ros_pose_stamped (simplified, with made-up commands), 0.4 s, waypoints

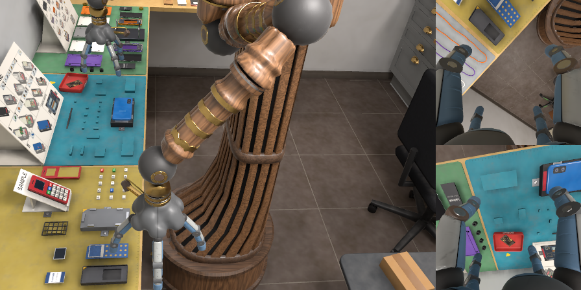R 507 -337 957, 0 0 -100, 79 61 0, 162, tips 0 -92 185, 117 0 176, 0 90 185, -117 0 176. L 262 686 1020, 0 0 -100, 0 -100 0, 195, tips 0 110 179, 110 0 179, 0 -110 179, -110 0 179. Base. Camera 255 1367 1937, -13 -76 -64, -99 9 9
right_pose: {position: {x: 0.5066, y: -0.3367, z: 0.9568}, orientation: {x: 0.440, y: 0.898, z: -0.001, w: 0.000}}
right_gripper: {position: 0.1623}
right_thumb: {thumb_x: 0.0000, thumb_y: -0.0923, thumb_z: 0.1847}
right_index: {index_x: 0.1172, index_y: -0.0001, index_z: 0.1759}
right_middle: {middle_x: -0.0005, middle_y: 0.0895, middle_z: 0.1853}
right_ring: {ring_x: -0.1168, ring_y: 0.0000, ring_z: 0.1761}
left_pose: {position: {x: 0.2619, y: 0.6861, z: 1.0199}, orientation: {x: 1.000, y: 0.000, z: -0.001, w: 0.001}}
left_gripper: {position: 0.1954}
left_thumb: {thumb_x: 0.0000, thumb_y: 0.1097, thumb_z: 0.1788}
left_index: {index_x: 0.1098, index_y: 0.0000, index_z: 0.1788}
left_middle: {middle_x: 0.0000, middle_y: -0.1098, middle_z: 0.1788}
left_ring: {ring_x: -0.1098, ring_y: 0.0000, ring_z: 0.1788}
base: {forward: 0.0000, left: 0.0000, turn_left: 0.000}

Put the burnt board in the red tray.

right_pose: {position: {x: 0.5067, y: -0.3366, z: 0.9568}, orientation: {x: 0.440, y: 0.898, z: -0.001, w: 0.000}}
right_gripper: {position: 0.1954}
right_thumb: {thumb_x: 0.0000, thumb_y: -0.1095, thumb_z: 0.1793}
right_index: {index_x: 0.1103, index_y: -0.0001, index_z: 0.1788}
right_middle: {middle_x: -0.0005, middle_y: 0.1098, middle_z: 0.1791}
right_ring: {ring_x: -0.1102, ring_y: 0.0000, ring_z: 0.1787}
left_pose: {position: {x: 0.2620, y: 0.6861, z: 1.0199}, orientation: {x: 1.000, y: 0.000, z: -0.001, w: 0.000}}
base: {forward: 0.0001, left: 0.0001, turn_left: 0.000}
